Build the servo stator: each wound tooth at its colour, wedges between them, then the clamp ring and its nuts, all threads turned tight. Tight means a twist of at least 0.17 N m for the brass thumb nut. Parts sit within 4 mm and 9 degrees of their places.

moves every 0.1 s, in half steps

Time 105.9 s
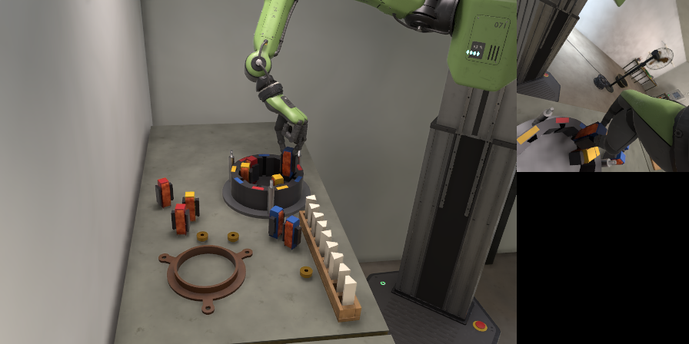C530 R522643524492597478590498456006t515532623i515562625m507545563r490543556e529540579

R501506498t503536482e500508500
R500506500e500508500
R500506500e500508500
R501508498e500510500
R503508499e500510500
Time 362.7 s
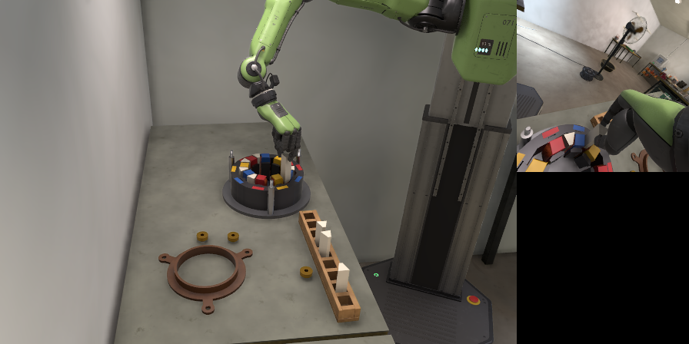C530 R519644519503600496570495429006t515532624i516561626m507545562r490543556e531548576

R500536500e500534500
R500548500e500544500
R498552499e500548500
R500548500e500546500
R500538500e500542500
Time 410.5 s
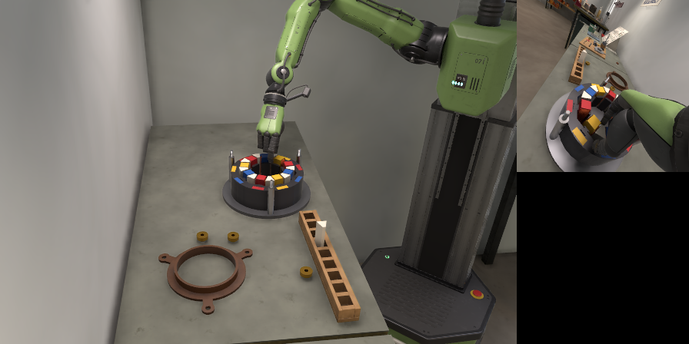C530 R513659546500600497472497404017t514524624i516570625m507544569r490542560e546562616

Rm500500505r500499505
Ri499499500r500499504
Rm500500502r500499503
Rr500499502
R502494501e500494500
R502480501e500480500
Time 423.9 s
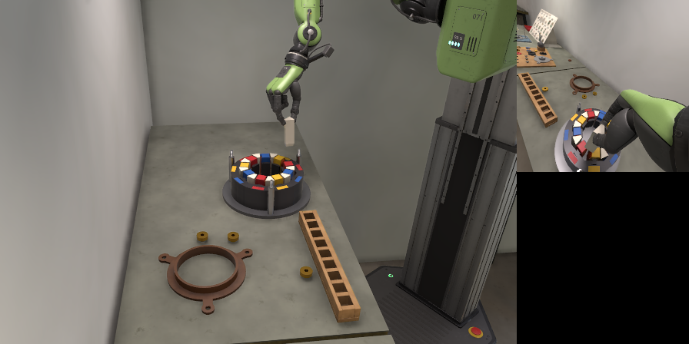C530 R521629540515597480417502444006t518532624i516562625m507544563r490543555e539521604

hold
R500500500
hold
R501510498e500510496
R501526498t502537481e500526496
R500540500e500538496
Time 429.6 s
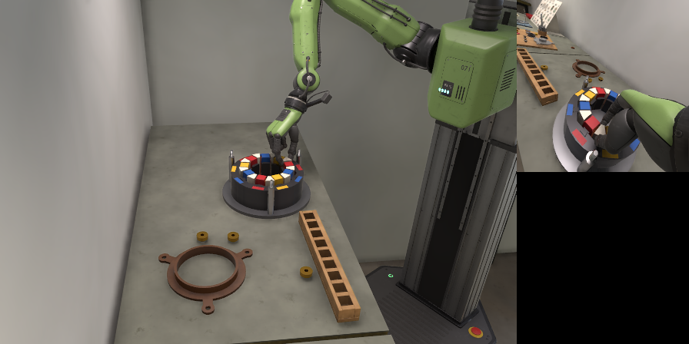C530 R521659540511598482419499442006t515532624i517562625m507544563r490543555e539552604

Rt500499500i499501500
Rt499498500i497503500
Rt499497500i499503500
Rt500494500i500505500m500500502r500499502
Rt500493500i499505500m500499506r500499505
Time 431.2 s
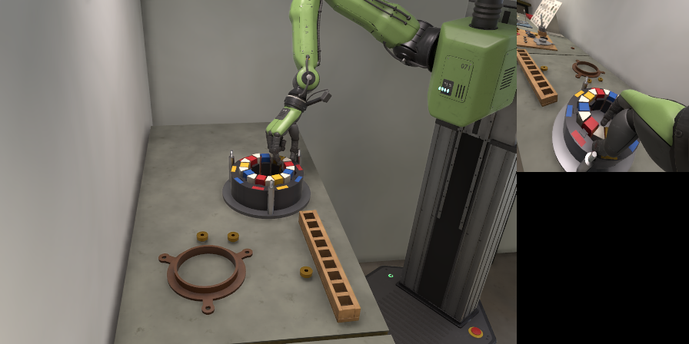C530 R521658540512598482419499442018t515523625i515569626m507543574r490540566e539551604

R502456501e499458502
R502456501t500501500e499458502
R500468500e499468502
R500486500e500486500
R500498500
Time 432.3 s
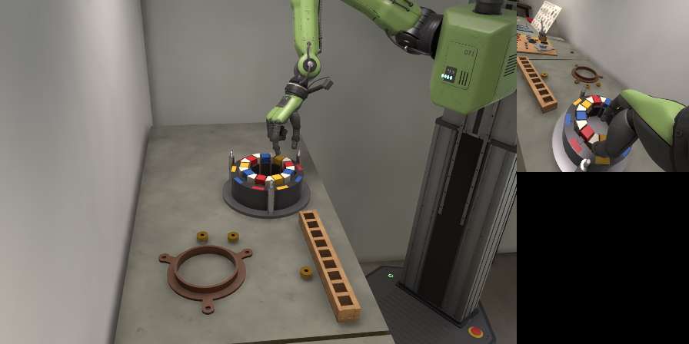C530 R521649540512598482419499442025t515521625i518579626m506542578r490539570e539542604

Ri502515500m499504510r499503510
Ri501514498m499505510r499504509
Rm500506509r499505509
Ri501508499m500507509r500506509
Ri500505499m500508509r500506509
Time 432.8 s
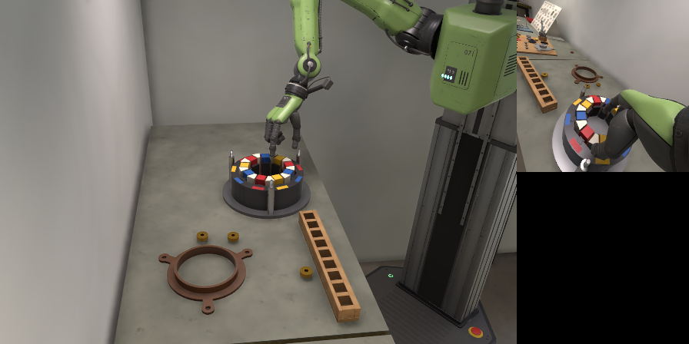C530 R521649540512598482419499442043t515519625i521601625m505552595r489546586e539542604

Ri500505499m499509509r500507509
Ri500505499m500510508r500508508
Rm500511508r500509508
Ri501504499m500511507r500510508
Rm500512506r500510507
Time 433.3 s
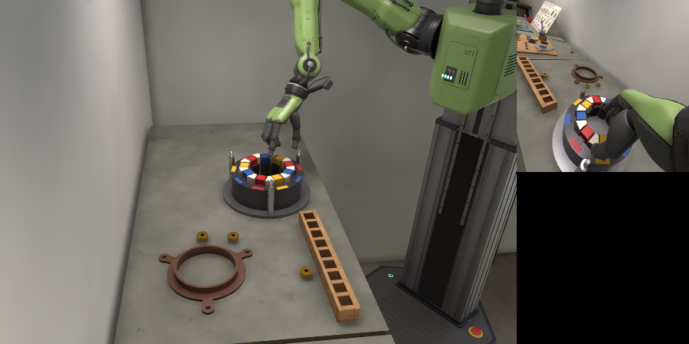C530 R521649540512598482419499442054t515519625i521608624m505568608r488560600e539542604

Rm500513505r500511506 B506500508
Rm500513505r500511505 B517500523
Rm500510504r500509505 B529501540
R493504491m500507504r500506504 B539502554
Rm500505503r500504504 B546503564
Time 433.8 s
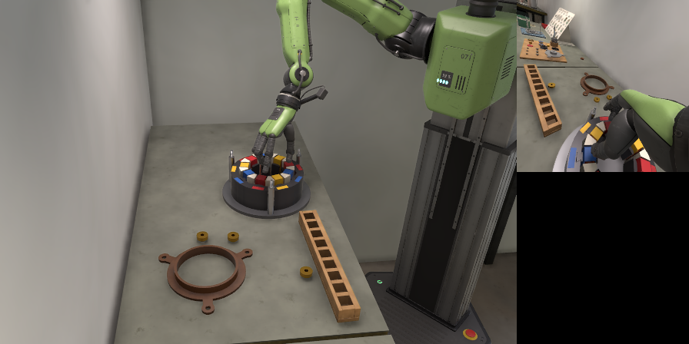C530 R516649520513598482425498434062t515519625i522608623m505583615r488573607e528542585

R500500494m500505503r500504504 B550503569
Rm500505503r500504504 B551503570
Rm500504503r500504503 B549503567
Rm500504503r500504503 B545503562
Rm500504503r500504503 B537502550
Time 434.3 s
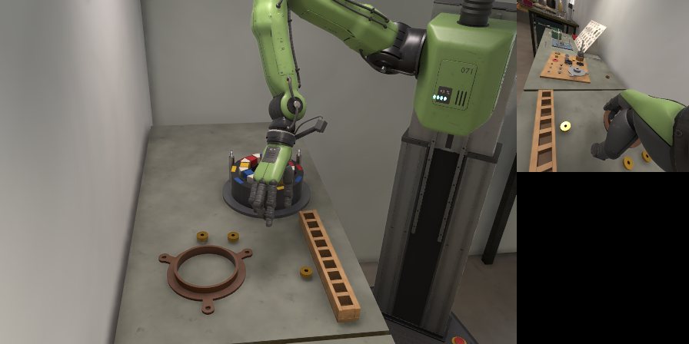C530 R514650467517598487444499417066t515519625i522608623m504591620r488579613e509542533

R503498503m500505503r500504503 B527501535
R504496508m500505502r500505503 B515501520
Rm500505502r500505503
R499496508m500505502r500505502
R500498504m500505502r500505502
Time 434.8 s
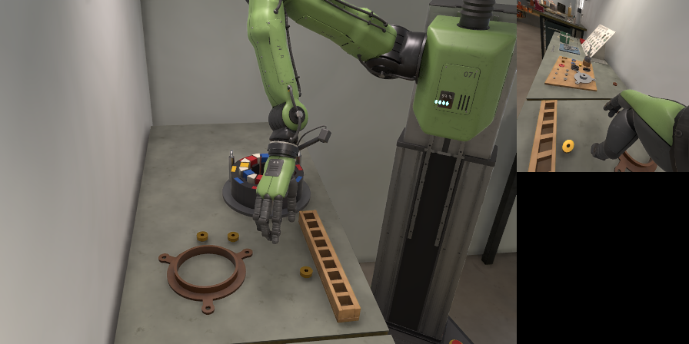C530 R515649453518598488450498413070t515519625i522608623m504600624r488587618e505542519

R500500500m500505501r500505502
Rm500506501r500505502
Rr500505502
Rr499505501
Rr499506501
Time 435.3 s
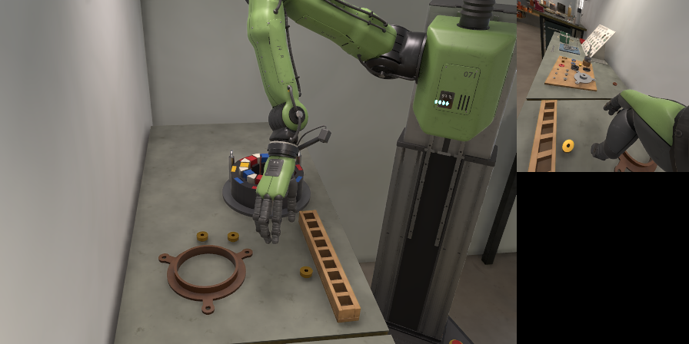C530 R516649453518598488450498413073t515519625i522608623m504606625r488596621e505542519

Rr500506501
Rr500505501
R491502497501498503500r500505500
R470504493502492505500r500505500
R446506491504484508500r500505500
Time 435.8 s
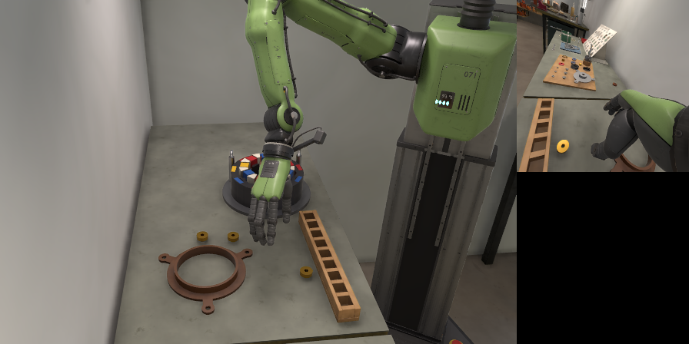C530 R511650452516598490454498411073t515519625i522608623m504606625r488605622e505543519

R423506489505478508500
R412504491507476511500
R408500494508476514500
R409496498508476514500
R409494505508476514500
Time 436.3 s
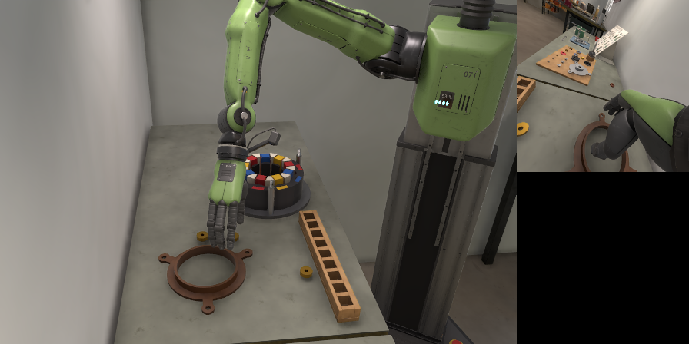C530 R490650451508600498473501404073t515519625i522608623m504606625r488607622e502547522

R419494506508480514500
R440494506505486510500
R464494504504490506500
hold
hold
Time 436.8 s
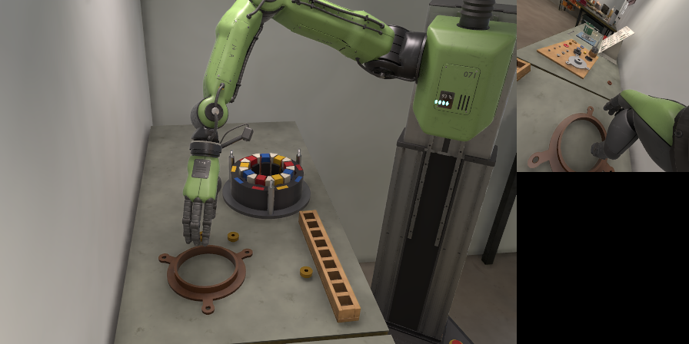C530 R476649453501600504485504401073t515519625i522608623m504606625r488607622e501549521

hold
hold
hold
R500504500
R500516500e500516500
R500532500e499534502
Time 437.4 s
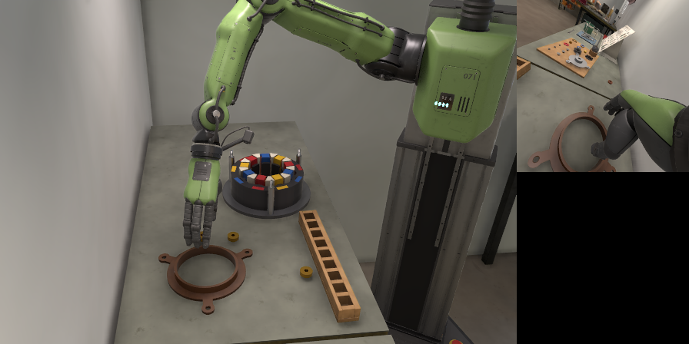C530 R476650453500600504485504401073t515519625i522608623m504606625r488607622e501550521

R501546498e501544498
R499552497e500546494
R501556498e500548494
R501550498e499546497
R501542498e499544502
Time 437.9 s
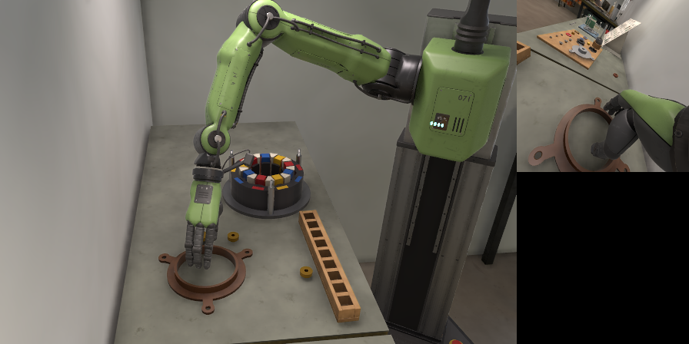C530 R476665453500600504484504401073t515519625i522608623m504606625r488607622e502563520

R498530499e500538506
hold
hold
hold
hold
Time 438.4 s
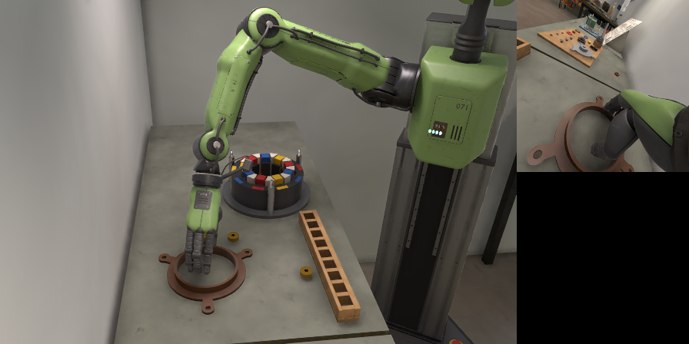C530 R476667453501600504485504401073t515519625i522608623m504606625r488607622e502568521

hold
R500502500
R501512498e500512500
R503528499e500528500
R500540500e500540500
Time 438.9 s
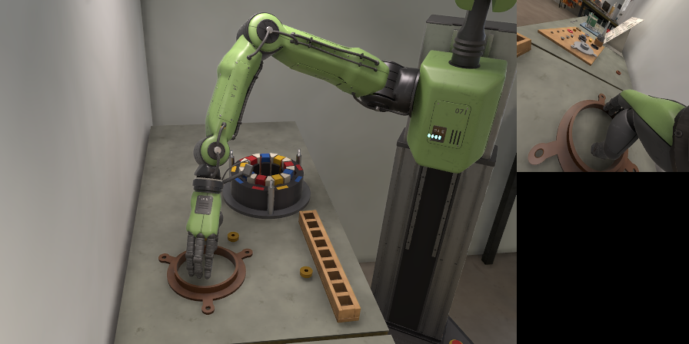C530 R476672453501600504485504401073t515519625i522608623m504606625r488607622e501571521

R498540499e500540500
R498532499e500532500
R501516498
hold
R502500501
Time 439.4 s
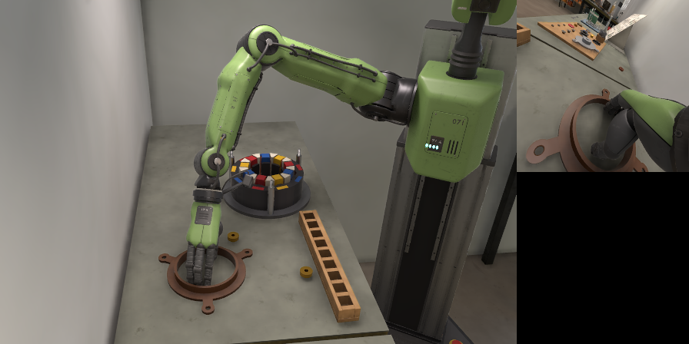C530 R476677453500600504485504401073t515519625i522608623m504606625r488607622e502577521

hold
hold
Rt500494500i500508497m500508499r499507497
Rt500479500i501508497m500511498r498513495
Rt502479501i501508497m500510498
Rt502482500i501507496m500507498
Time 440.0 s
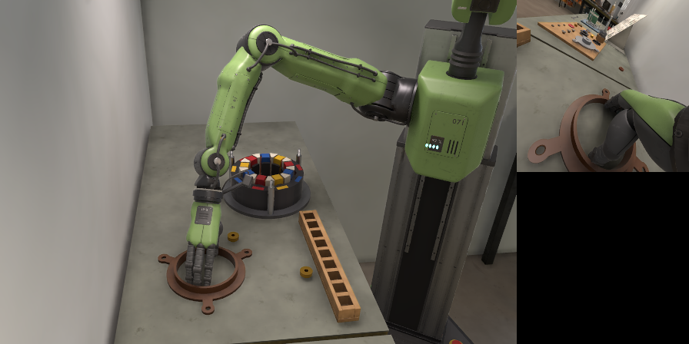C530 R476677453500600504485504401094t515507626i523616620m504616624r487614619e502577521

Rt503481497m500505499r499510495
Rt505471492i500506496m499508498r498514493
Rt507466490m499509497
Rt510467491m498512495r497514493
Rt511466490m497514494r496514493
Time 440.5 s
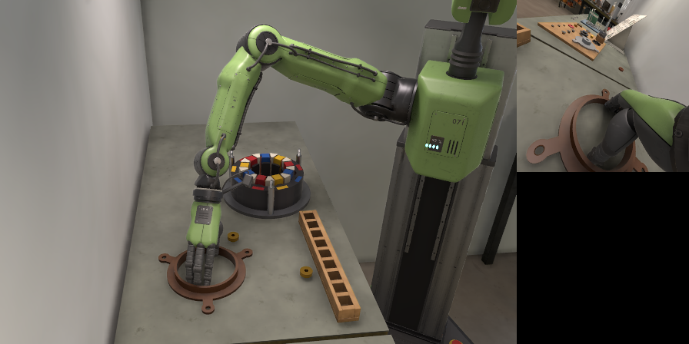C530 R476677453500600503485503401095t516506627i522615620m504617624r487613620e501577521

Rt513466489m497515493
hold
hold
R501498498
R500488500e501488498
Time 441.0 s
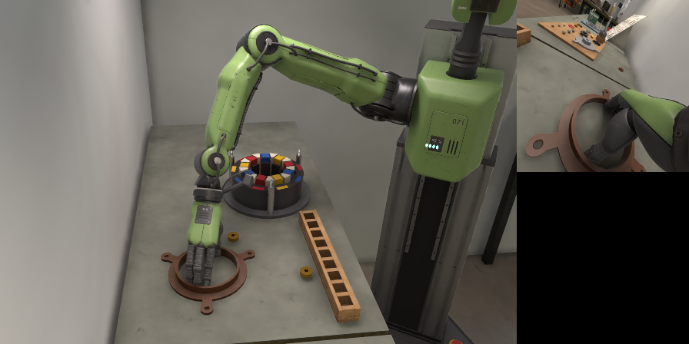C530 R476677453501600503485503401095t521507627i522616619m504618624r487612620e501577521

R500474500e501472498
R500458500e500460500
R502446501e500454504
R502440501e500452506
R502444501e500454504
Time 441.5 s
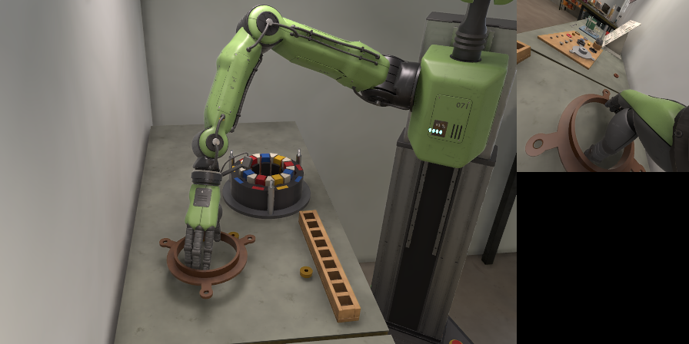C530 R476666453501600503485503401095t522507627i522616619m504617624r487612620e502567522

R501448503e499454502
R501454503e500456500
R501454503e500456500
R502452501e500454500
R502450501e500454500
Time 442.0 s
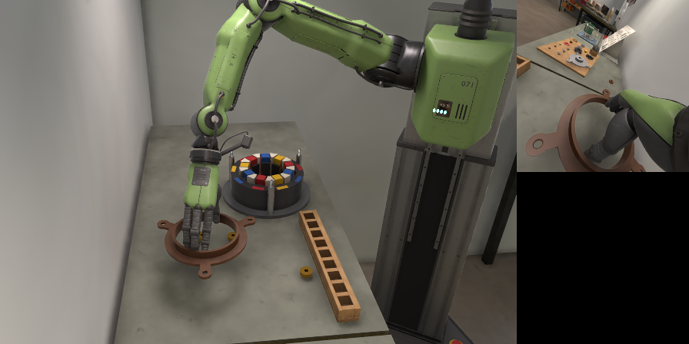C530 R475653453501600503485503401095t522507627i522616619m504617624r487612620e502554522

R502450501e499454502
R501456503e500456500
R501468503e500462496
R502482501e500478496
hold
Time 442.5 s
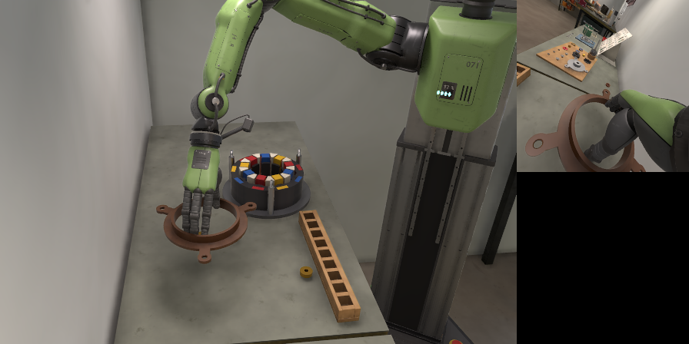C530 R476644453501600504485504401095t522507627i522616619m504618624r487612620e501544521

hold
hold
hold
hold
B497500500
B489500499
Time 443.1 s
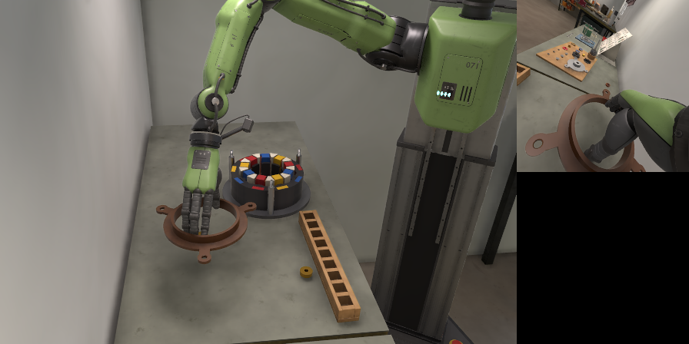C530 R475644453501600504485504401095t522507627i522617619m504618624r487612620e502544522

B477500500
B466500504
B456499507
B448499506
B442498504
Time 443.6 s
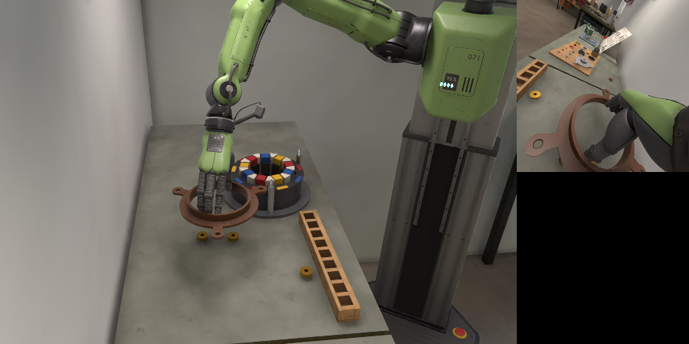C530 R483644474501600504482504402095t522507627i522617619m504618624r487612620e510544541

B436498502
B434498500
B432498498
B434498497
B437498495
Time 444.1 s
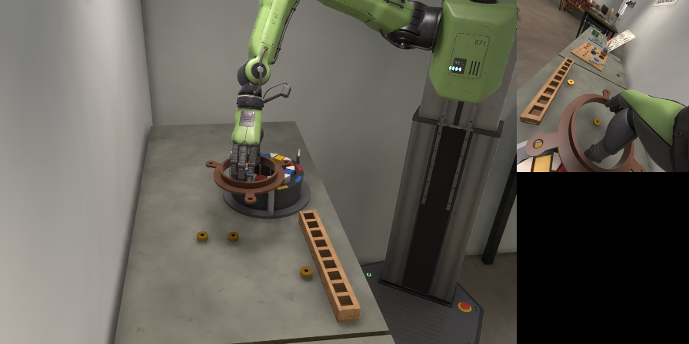C530 R498644502501600504482504402095t522507627i522617619m504618624r487612620e527544573

B443499494
B449499493
B457499494
B467499495
B478499496
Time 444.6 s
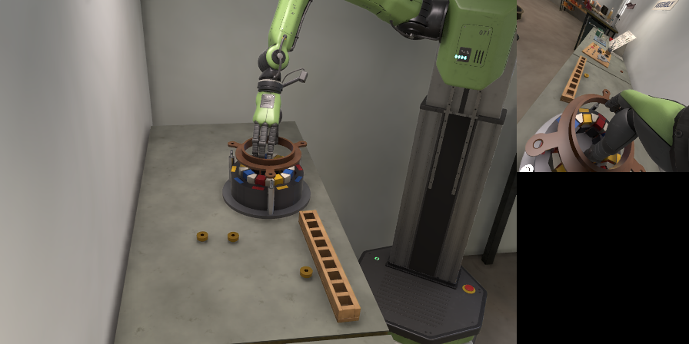C530 R510643529501600503481503402095t522507627i522617619m504618624r487612620e539544597

B489499497
hold
hold
hold
R502498501
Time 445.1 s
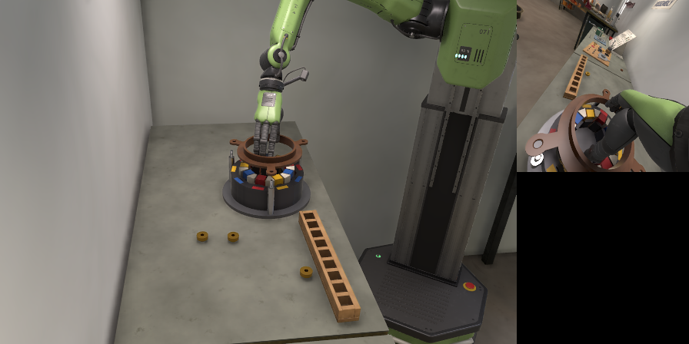C530 R511644533501600504480504402095t522507627i522617619m504618624r487612620e540544600

hold
hold
hold
R495494502499494502500 B500500500
R493490508499488504500
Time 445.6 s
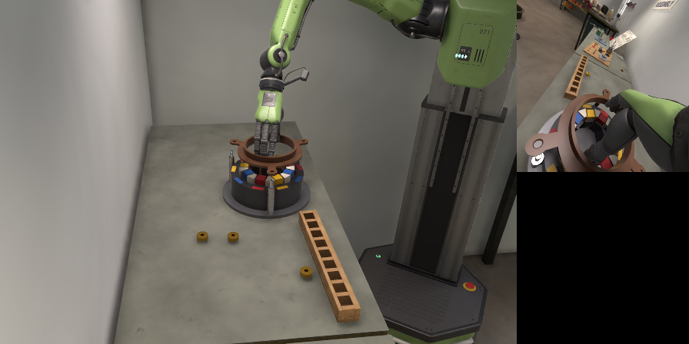C530 R511644533501600504481504402095t522507627i522617619m504618624r487612620e540544600

R495492509
hold
hold
R501498498
hold
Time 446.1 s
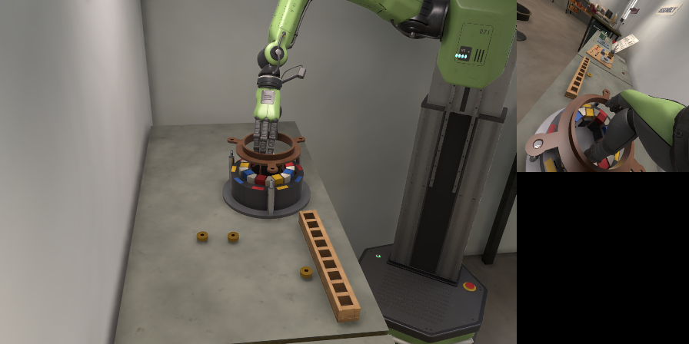C530 R510643534499600503485503401095t522507627i522617619m504618624r487612620e540544602

hold
hold
hold
R501502498
R500514500e501514498
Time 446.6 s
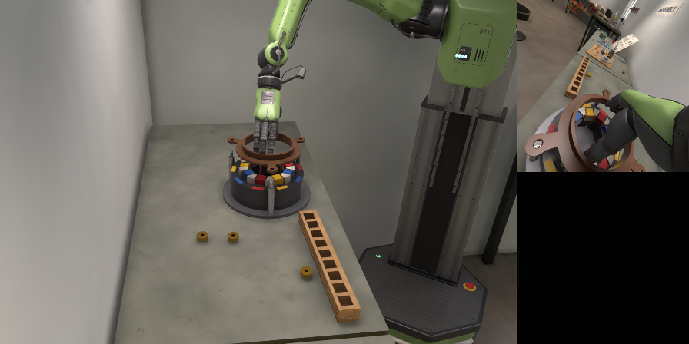C530 R510643534499600503485503401095t522507627i522617619m504618624r487612620e540544602

R500524500e500526500
R500524500e500526500
R501510498e501514498
hold
hold
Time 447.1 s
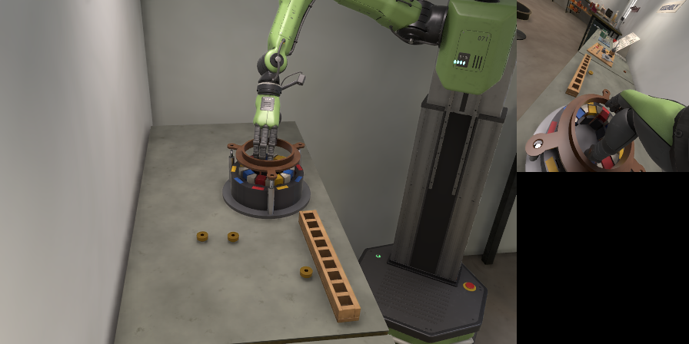C530 R510647534499600503485503401095t522507627i522617619m504618624r487612620e540549602

hold
hold
hold
R500500500
hold
R500502500
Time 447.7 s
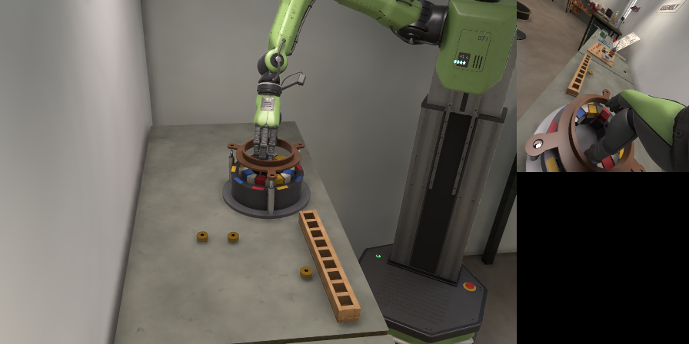C530 R510647534499600503485503401095t522507627i522617619m504618624r487612620e540549602

R500504500e500506500
R501504498e500508500
R501504498e500508500
R500506500e501508498
R500508500e500510500
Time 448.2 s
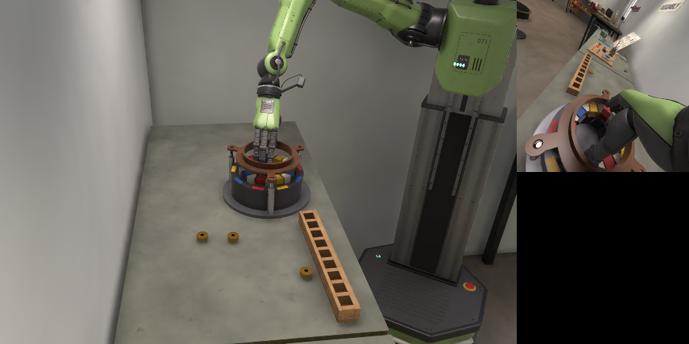C530 R510649534499600503485503401095t522507627i522617619m503618624r487612620e540550602

R500508500e500510500
R502508501e500512500
R503508499e500510500
R503508499e501510498
R500508500e501510498
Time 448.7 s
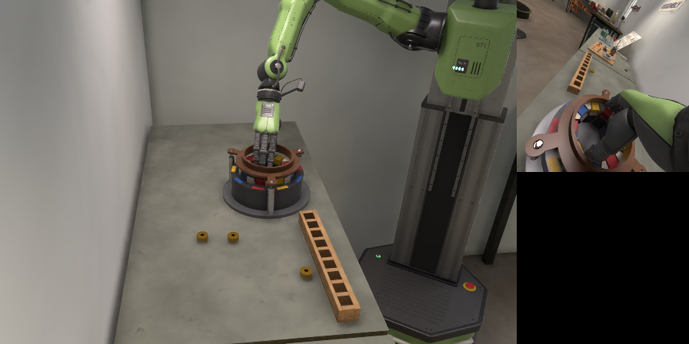C530 R510652534499600503485503401095t521507627i522617619m503618624r487613620e540553602

R500508500e500510500
R500508500e500510500
R502506501e500510500
R502504501e500508500
R502504501e501508498
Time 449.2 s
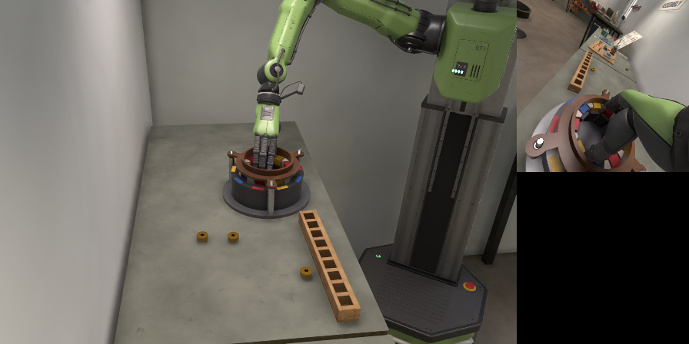C530 R510654534499600503485503401095t521507627i522617619m503618624r487613620e540555602

Re501506498
R500502500
hold
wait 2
Rt492499497i499488505m501499499r500493502
R503500499t486501497
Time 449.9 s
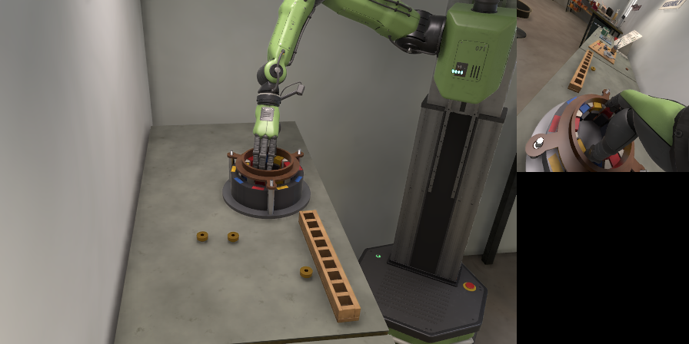C530 R510654534499600503485503401094t521507627i522615620m503617624r487613620e540556602

Rt482502497
Rt490502498
Rt500500499
R498502499t506499500
Rt506498500
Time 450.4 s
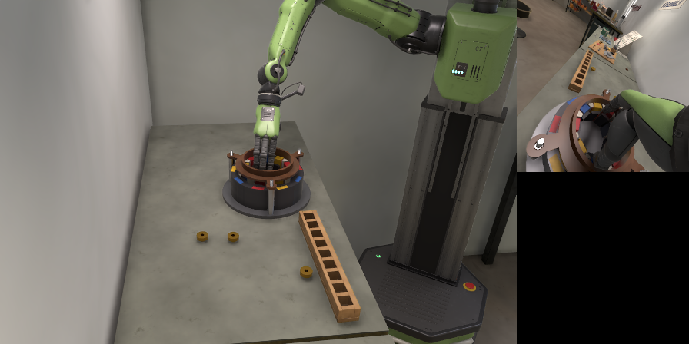C530 R510654534499600503485503401085t507509624i521601626m504616624r487606622e540556602

R500500500t504499500m500499500
Rt500499499
Rt498501499
Rt496503498
Rt496504498
Rt499503499
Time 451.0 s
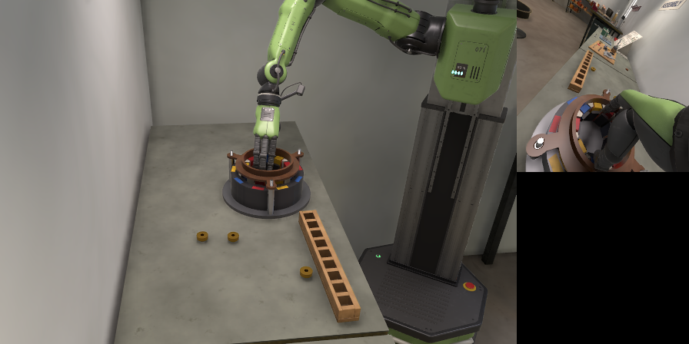C530 R510655534499600503485503401081t508512622i521601626m504615624r487606622e540556602

Rt501501500
R500494500t502500500
R500482500e501482498
R500466500e501466498
R502454501e500456500
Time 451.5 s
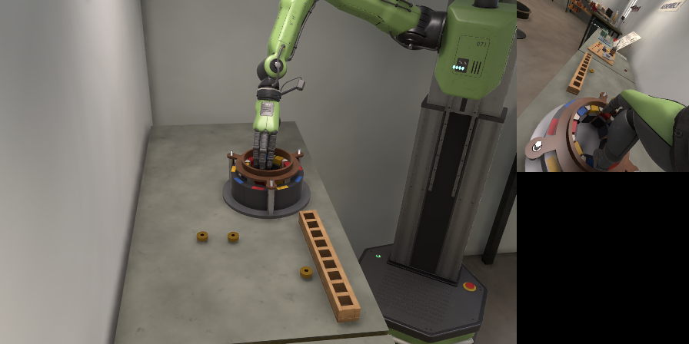C530 R510650534499600503485503401081t509512621i521601626m504615624r487606622e540553602

R502448501e501454503
R502452501e500454500
R502464501e499462497
R502482501e499480497
hold
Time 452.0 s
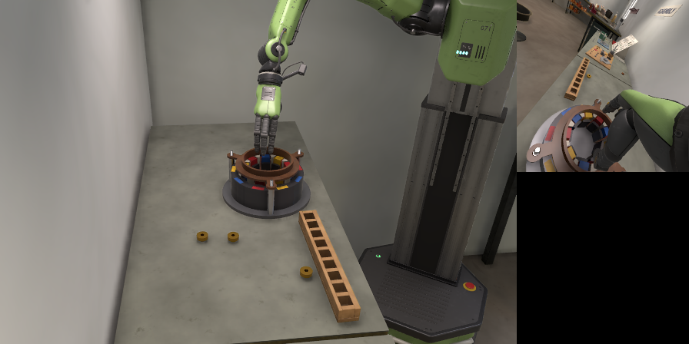C530 R510640534499600503485503401081t509512621i521601626m504615624r487606622e540542602

hold
hold
hold
hold
B504500500
R500500500 B513500501
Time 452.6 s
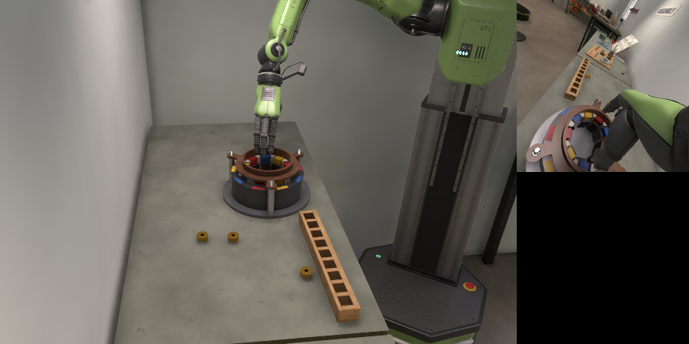C530 R510640534499600503485503401081t509512621i521601626m504615624r487606622e540542601

B525500503
B536500504
B546500506
B554500506
B559501507
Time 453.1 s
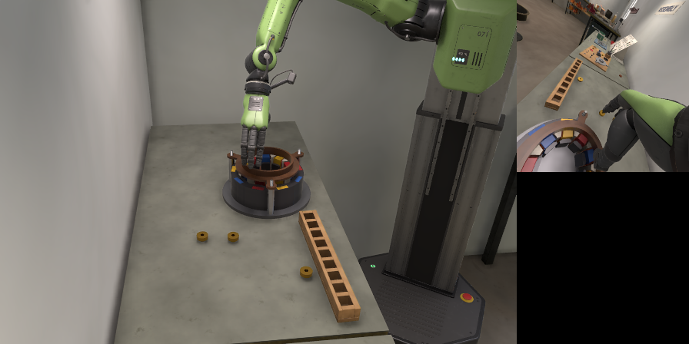C530 R501641515499600503486503401081t509512621i521602626m504615624r487606622e530542582

B564501507
B567501506
B567500505
B566500505
B562500506
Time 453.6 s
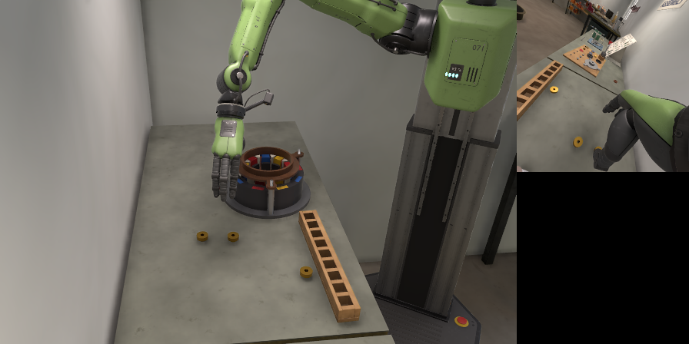C530 R486641479499600503489503401081t509512621i521602625m504615624r487606622e514542548

B558501506
B550500505
B541500503
B531500502
B521500503
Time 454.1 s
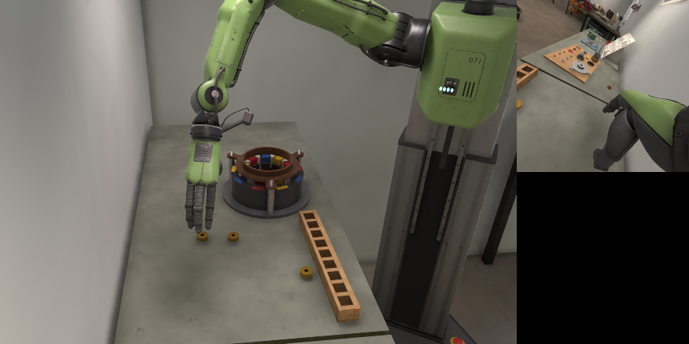C530 R476641455499600503490503401082t509512621i521602625m504615624r487606622e502542523

B510500501
hold
hold
hold
hold
